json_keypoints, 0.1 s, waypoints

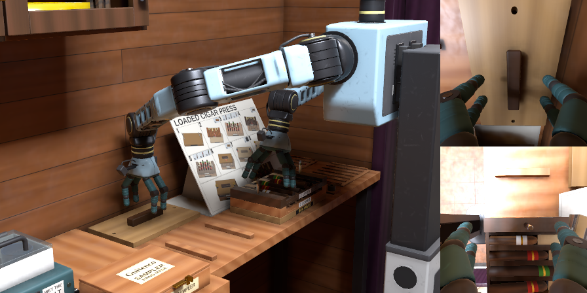R 309 50 107, 0 31 -95, 100 -1 0, 112, tips 19 -68 130, 19 68 130, -19 68 130, -19 -68 130. L 552 295 57, 0 0 -100, 100 -1 0, 85, tips 19 51 131, 19 -51 131, -19 -50 131, -19 51 131. Base. Camera -542 1417 617, 58 -78 -25, -80 -60 -1
{"right": {"points": [308.5, 12.5, 221.0, 243.1, 50.5, 106.8, 374.8, 49.1, 107.0], "thumb": [18.6, -68.2, 130.1], "index": [18.6, 68.0, 130.2], "middle": [-18.6, 67.5, 130.2], "ring": [-18.6, -67.8, 130.3]}, "left": {"points": [552.2, 294.2, 176.7, 604.3, 294.3, 56.5, 499.0, 294.9, 57.0], "thumb": [18.7, 50.6, 131.5], "index": [18.6, -50.8, 130.9], "middle": [-18.6, -50.4, 131.3], "ring": [-18.6, 50.7, 131.2]}, "base": [0.0, 0.0, 0.000]}

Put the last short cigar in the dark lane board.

{"right": {"points": [308.6, 12.8, 223.5, 243.1, 50.6, 109.3, 374.8, 49.3, 109.4], "index": [18.6, 67.9, 130.2], "middle": [-18.6, 68.0, 130.9], "ring": [-18.6, -67.3, 131.0]}, "left": {"points": [552.2, 294.6, 176.5, 604.5, 294.8, 56.3, 498.9, 295.4, 56.8], "thumb": [18.7, 50.8, 131.5], "index": [18.6, -51.1, 130.5], "middle": [-18.6, -50.7, 131.3], "ring": [-18.6, 51.1, 131.2]}, "base": [0.7, 0.0, 0.001]}
